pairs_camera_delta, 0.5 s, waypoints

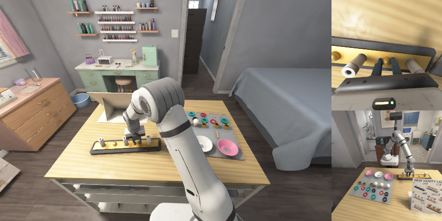R -179 202 783, 1 78 63, 96 -17 20, 25. Base. Camera 1514, 0 -78 -63

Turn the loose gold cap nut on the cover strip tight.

position x=+0 y=+0 z=+0 rotation rx=+0.4 ry=+22.3 rz=+18.2 grip=-11 | base forward=+0 left=+0 turn_left=+0.0
